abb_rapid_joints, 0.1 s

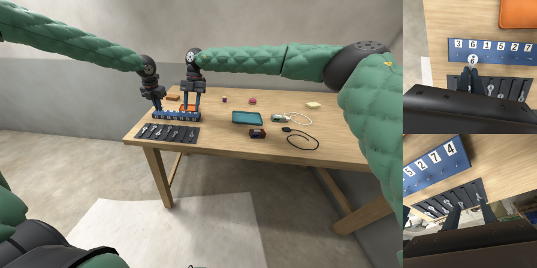R joints 106 6 -98 82 -52 91 -103, 680 208 108, -37 2 -93, -6 -100 0, 45. L joints -31 130 23 115 111 -59 36, 693 392 76, 15 0 -99, -7 -100 -1, 7. Torso joints 450. Camera 127 20 405, 76 19 -62, 24 -97 0
T_ROB_R: MoveAbsJ [105.6,6.4,-98.2,82.2,-52.1,91.0,-102.7], vmax, fine, tool0;
T_ROB_R: g_MoveTo 44.8;
T_ROB_L: MoveAbsJ [-30.8,129.9,23.4,114.7,111.5,-58.5,36.3], vmax, fine, tool0;
T_ROB_L: g_MoveTo 6.8;
Set_torso [450.0];

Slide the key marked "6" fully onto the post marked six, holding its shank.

T_ROB_R: MoveAbsJ [105.6,6.4,-98.1,82.3,-52.0,91.0,-102.8], vmax, fine, tool0;
T_ROB_L: MoveAbsJ [-30.7,129.9,23.4,114.8,111.5,-58.5,36.3], vmax, fine, tool0;
T_ROB_L: g_MoveTo 0.0;
